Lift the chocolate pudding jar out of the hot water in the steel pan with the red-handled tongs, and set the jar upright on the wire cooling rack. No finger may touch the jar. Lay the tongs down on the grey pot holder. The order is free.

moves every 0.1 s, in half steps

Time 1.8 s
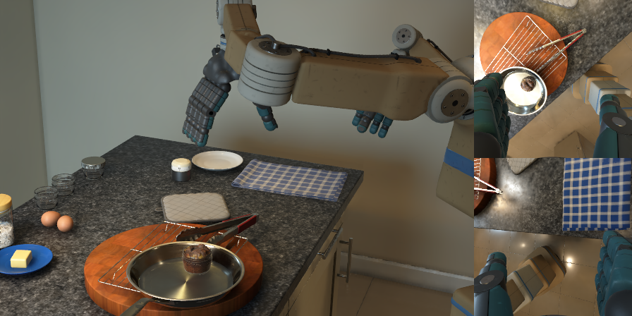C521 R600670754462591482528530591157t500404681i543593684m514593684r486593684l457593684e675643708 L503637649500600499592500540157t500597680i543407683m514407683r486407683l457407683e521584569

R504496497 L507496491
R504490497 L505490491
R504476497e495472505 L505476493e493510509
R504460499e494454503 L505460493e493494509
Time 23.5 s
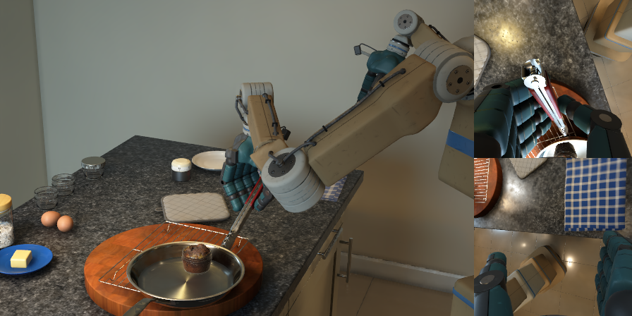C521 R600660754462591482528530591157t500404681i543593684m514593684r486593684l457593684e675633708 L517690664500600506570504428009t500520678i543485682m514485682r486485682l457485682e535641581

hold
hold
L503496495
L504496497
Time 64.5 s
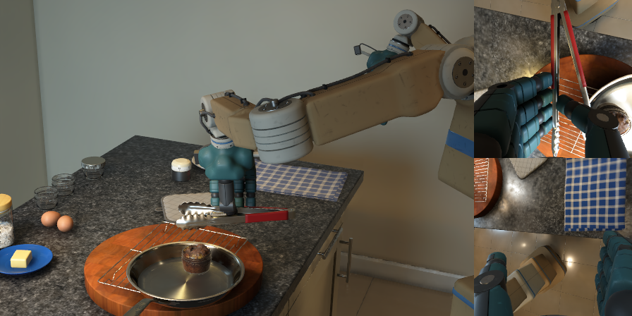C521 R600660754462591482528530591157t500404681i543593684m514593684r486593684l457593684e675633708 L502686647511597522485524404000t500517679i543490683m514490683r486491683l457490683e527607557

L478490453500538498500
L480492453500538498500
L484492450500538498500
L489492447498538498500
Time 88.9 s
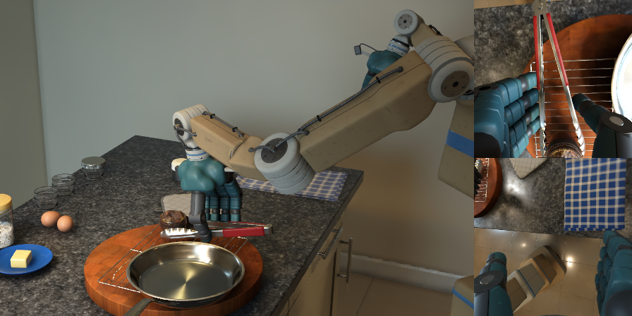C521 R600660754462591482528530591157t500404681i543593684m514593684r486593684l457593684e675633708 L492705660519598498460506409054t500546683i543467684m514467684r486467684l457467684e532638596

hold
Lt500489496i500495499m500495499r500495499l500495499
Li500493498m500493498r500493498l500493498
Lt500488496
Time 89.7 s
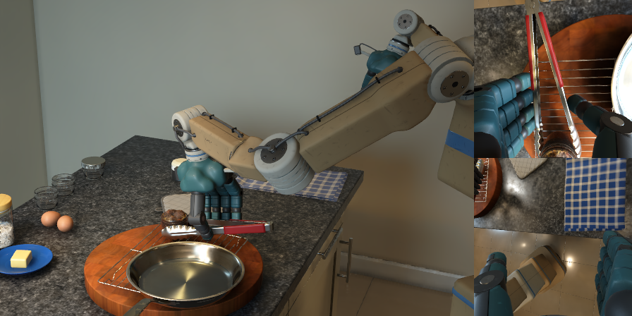C521 R600660754462591482528530591157t500404681i543593684m514593684r486593684l457593684e675633708 L492705660520598498460506409054t500538679i543458683m514458683r486458683l457458683e532638596

Lt500502503i500507502m500507502r500507502l500507502
Lt500503504i500507502m500507502r500507502l500507502
Lt500500504i500508501m500508501r500508501l500508501
Lt500497504i500510500m500510500r500510500l500510500
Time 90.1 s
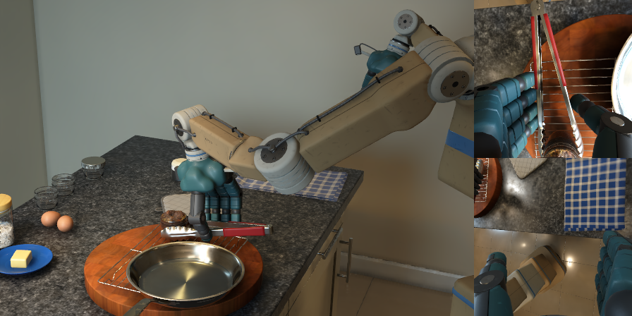C521 R600660754462591482528530591157t500404681i543593684m514593684r486593684l457593684e675634708 L492705660520598498460506409056t500544681i543462685m514462685r486462685l457462685e532638596

Lt500491501i500510498m500510498r500510498l500510498
Lt500485498i500507497m500507497r500507497l500507497
L504496497500500502500
L506498497501500504500t500493496i500496498m500496498r500496498l500496498
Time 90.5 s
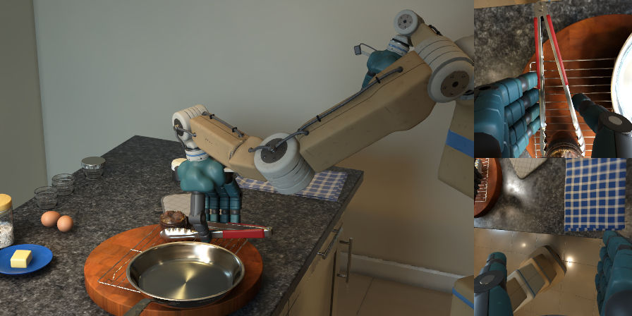C521 R600660754462591482528530591157t500404681i543593684m514593684r486593684l457593684e675633708 L492705660519598498460506409054t500546684i543466684m514466684r486466684l457466684e532638596

L506502497503500508500t500494496i500495499m500495499r500495499l500495499
L506504499504500510500t500494496i500494499m500494499r500494499l500495499
L504504497504500512500t500492495i500497499m500497499r500497499
L506506497504500512500t500490495i500501499m500501499r500501499l500501499
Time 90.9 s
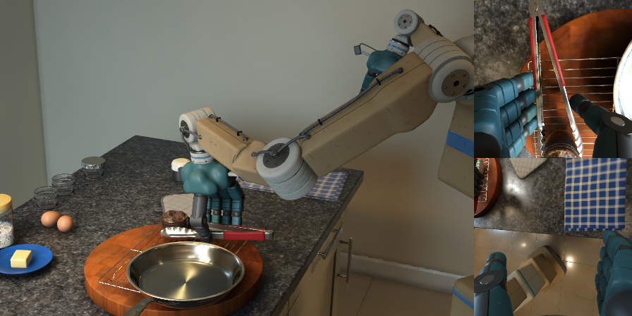C521 R600660754462591482528530591157t500404681i543593684m514593684r486593684l457593684e675633708 L492707660513599500459505409056t500541680i543460683m514460683r486460683l457460683e533640592

L504508497504500512500t500488495i500506500m500506500r500506500l500506500
L504508497504500512500t500490497i500508501m500508501r500508501l500508501
L504492497499500496500t500493501i500506502m500506502r500506502l500506502
Lt500494504i500506502m500506502r500506502l500506502
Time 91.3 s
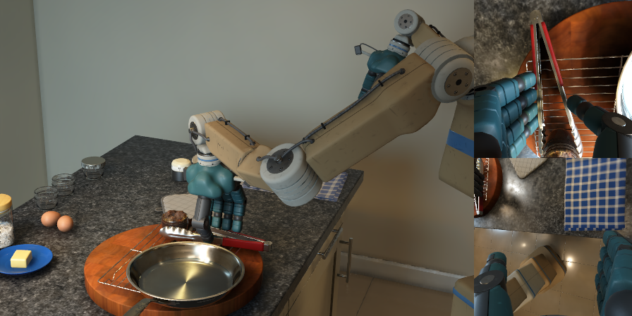C521 R601660754462591482528530591157t500404681i543593684m514593684r486593684l457593684e675633708 L493708660508600501459505409050t500537678i543462684m514462684r486462684l457462684e534641589

Lt500493504i500508501m500508501r500508501l500508501
Lt500493504i500508499m500508499r500509499l500509499
L504502497t500496504i500509497m500509497r500509497l500509497
hold
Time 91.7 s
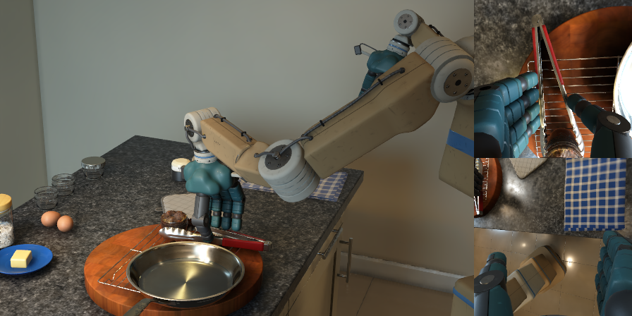C521 R600660754462591482528530591157t500404681i543593684m514593684r486593684l457593684e675633708 L493706660510599500459505409048t500538682i543465685m514465685r486465685l457465685e533640591

hold
hold
hold
L503500495
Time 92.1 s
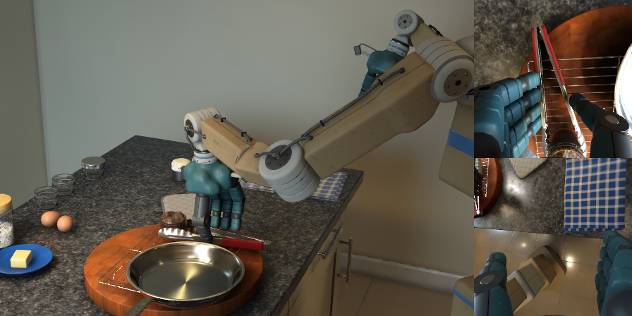C521 R600660754462591482528530591157t500404681i543593684m514593684r486593684l457593684e675633708 L493707660510599500459505409049t500542685i543468683m514468683r486468683l457468683e534640591

hold
L503496495
L503494495
L503492495
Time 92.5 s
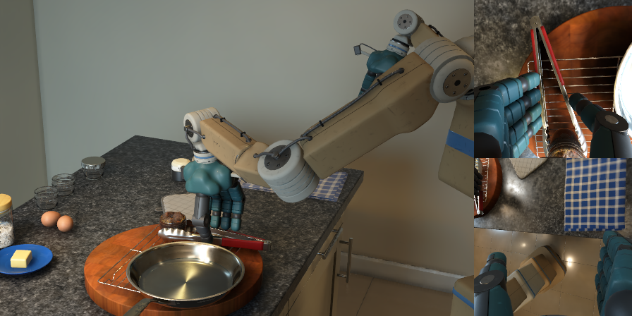C521 R600660754462591482528530591157t500404681i543593684m514593684r486593684l457593684e675633708 L493707660510599501459505409048t500542685i543468683m514468683r486468683l457468683e533640590

L504490497
L504488497t500506495i500492500m500492500r500492500l500492500
Lt500508496i500488501m500488501r500488501l500488501
Lt500508495i500487501m500487501r500487501l500487501
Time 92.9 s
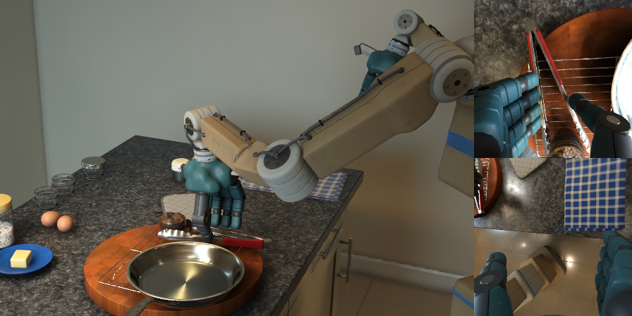C521 R600660754462591482528530591157t500404681i543593684m514593684r486593684l457593684e675633708 L493705660510599501459505409053t500543683i543464683m514464683r486464683l457464683e533639590

Lt500502496i500494501m500494501r500494501l500494501
Lt500495498i500502500m500502500r500502500l500502500
Lt500493500i500506500m500506500r500506500l500506500
Lt500494500
